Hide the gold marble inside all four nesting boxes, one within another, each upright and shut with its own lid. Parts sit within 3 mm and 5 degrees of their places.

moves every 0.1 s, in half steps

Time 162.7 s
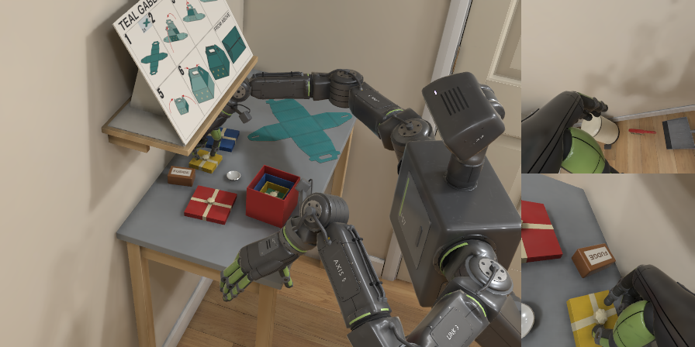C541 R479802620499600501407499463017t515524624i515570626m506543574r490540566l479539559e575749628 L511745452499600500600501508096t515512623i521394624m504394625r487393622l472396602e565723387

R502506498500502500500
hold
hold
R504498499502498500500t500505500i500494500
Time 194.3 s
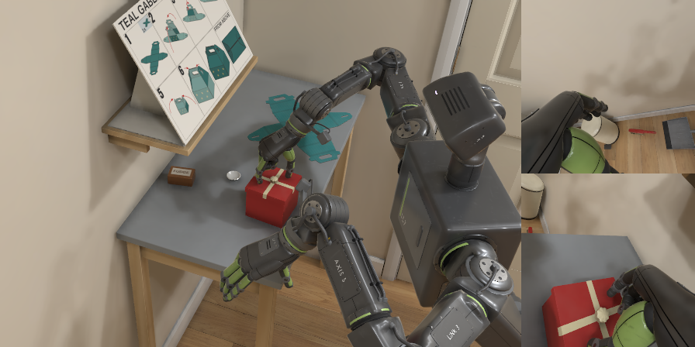C541 R525781573499600500405499468042t515508625i515585625m506543573r490541564l478539558e602735635 L511745452499600500600501508096t515512623i521394624m504394625r487393622l472396602e565723387

Rr500500502l500500502
hold
Rr500500501
R502496498
R502482498
R502464498
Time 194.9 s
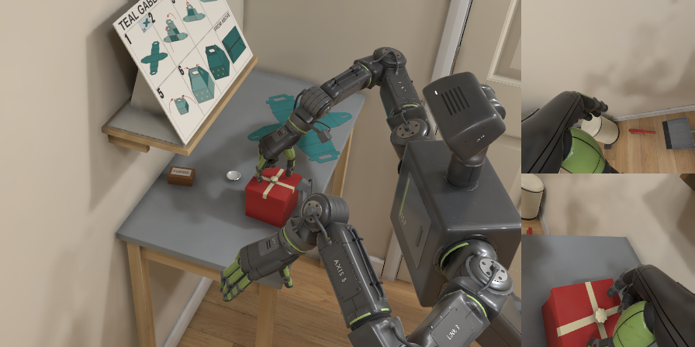C541 R525778573499600500405500468042t515508625i515585625m506543574r490541565l478539559e602735635 L511745452499600500600501508096t515512623i521394624m504394625r487393622l472396602e565723387

R514442504
R531430510502500500500
R554438517
R570458522
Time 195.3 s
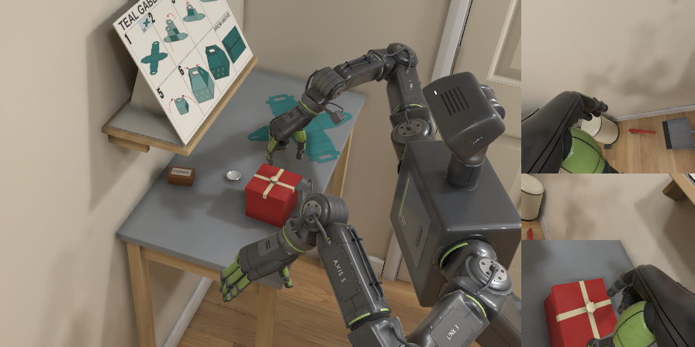C541 R533766576499600501405499468042t515508625i515585625m506543574r490541565l478539559e609732635 L511745452500600500600500507096t515512623i521394624m504394625r487393622l472396602e565723387

R564474519e588476490
R547484512
R524492505
R508498501
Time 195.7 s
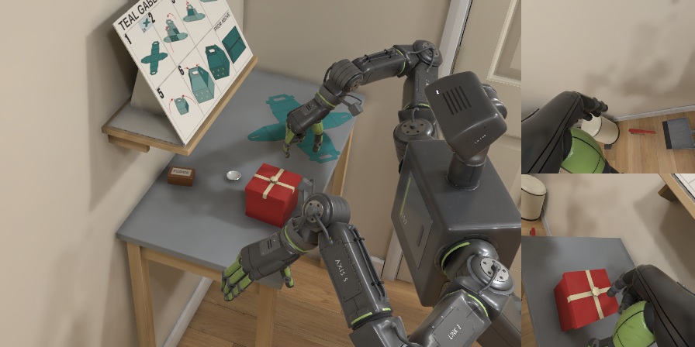C541 R542763578499600501405499468042t515508625i515585625m506543574r490541565l478539559e623728633 L512745452499600500600501508096t515512623i521394624m504394625r487393622l472396602e565722387

hold
hold
hold
hold
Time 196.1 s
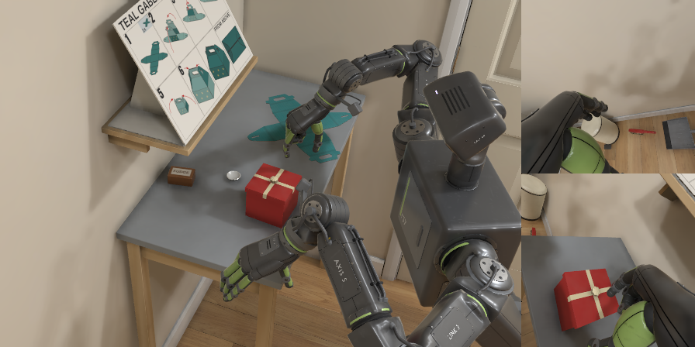C541 R542763578499600501405500468042t515508625i515585625m506543574r490541565l478539559e624728632 L511745452499600500600501508096t515512623i521394624m504394625r487393622l472396602e565722387

hold
hold
hold
hold
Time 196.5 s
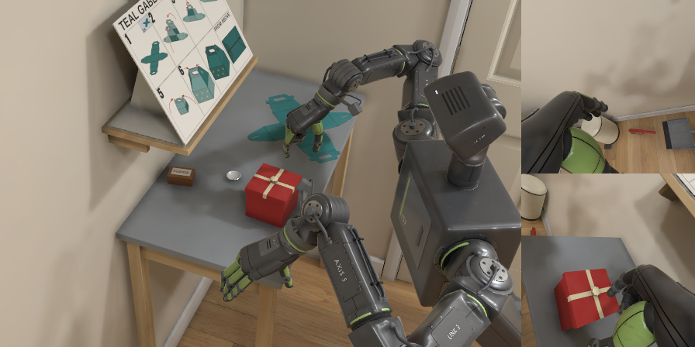C541 R542763578499600501405500468042t515508625i515585625m506543574r490541565l478539559e624728632 L511745452499600500600501508096t515512623i521394624m504394625r487393622l472396602e565722387

hold
hold
hold
hold
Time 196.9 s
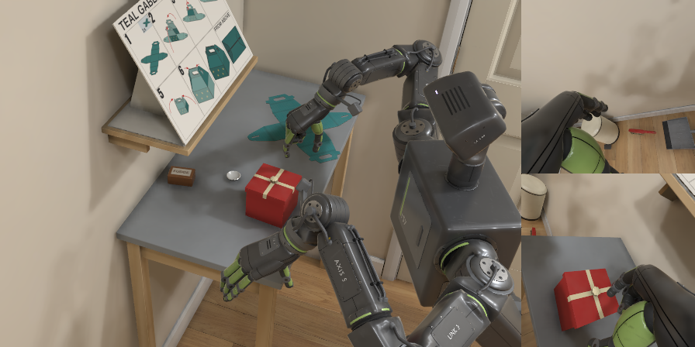C541 R542763578499600501405500468042t515508625i515585625m506543574r490541565l478539559e624728632 L511745452499600500600501508096t515512623i521394624m504394625r487393622l472396602e565722387

done
